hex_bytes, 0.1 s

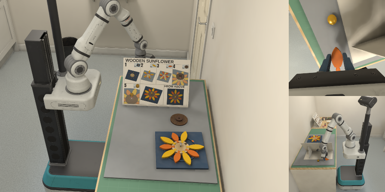R -15 1259 1881, -3 99 -12, -26 -13 -96, 34. Base. Camera 1339, 1 61 79, 100 -1 0

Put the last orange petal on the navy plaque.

8418056E67E18127DDC2B800800800
